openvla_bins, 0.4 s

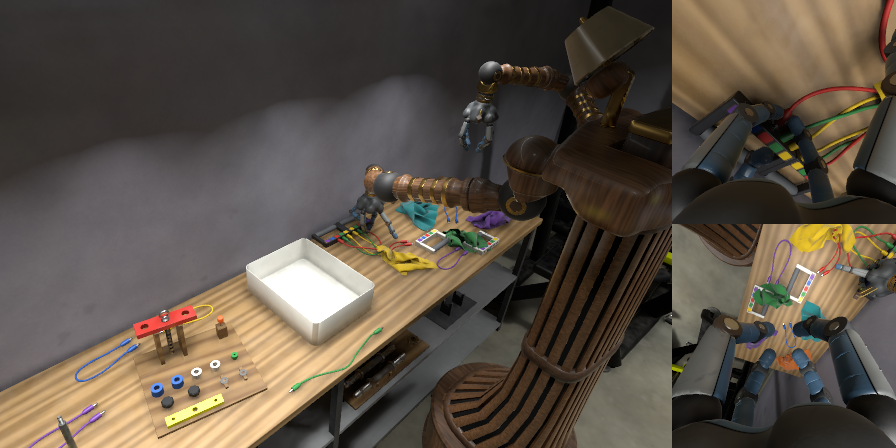R 546 -311 1796, -5 84 54, -41 -52 75, 44, tips 0 -32 178, 31 0 179, 0 31 178, -32 0 179. L 145 20 2101, -8 86 51, 81 35 -46, 162, tips 0 147 155, 15 1 179, 0 -34 132, -14 7 180. Base. Camera 1170, 5 -84 -54

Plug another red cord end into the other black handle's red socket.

128 128 128 128 128 128 57 128 128 128 128 128 128 128 128 128 128 128 128 125 129 125 110 138 150 212 128 128 128 129 129 128 128 128 128 127 119 127 128 128 128
